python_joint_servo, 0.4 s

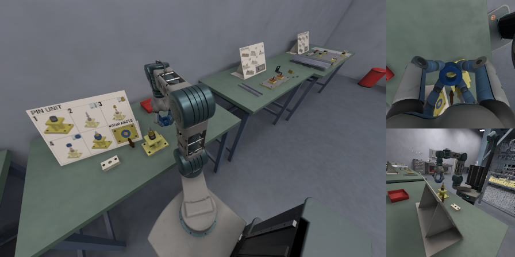R joints 36 -19 -11 111 1 79 -123, 459 -178 152, 1 0 -100, -26 96 -1, 43, tips 0 -30 156, 31 0 157, 0 32 157, -31 0 157. Torso joints 514. Base. Camera -5 104 628, 47 -51 -72, -74 -68 0
arm.servo_j([0.626, -0.336, -0.185, 1.940, 0.016, 1.380, -2.143])
arm.gripper.move(0.043)
arm.move_thumb(0.000, -0.030, 0.156)
arm.move_index(0.031, 0.000, 0.157)
arm.move_middle(0.000, 0.032, 0.157)
arm.move_ring(-0.031, 0.000, 0.157)
torso.move(0.514)
base.move(0.000, 0.000, 0.000)

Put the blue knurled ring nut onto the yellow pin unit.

arm.servo_j([0.484, -0.360, -0.213, 1.775, 0.027, 1.580, -1.990])
arm.gripper.move(0.028)
arm.move_thumb(0.000, -0.003, 0.141)
arm.move_index(-0.013, 0.000, 0.129)
arm.move_middle(0.000, -0.010, 0.131)
arm.move_ring(0.010, 0.000, 0.131)
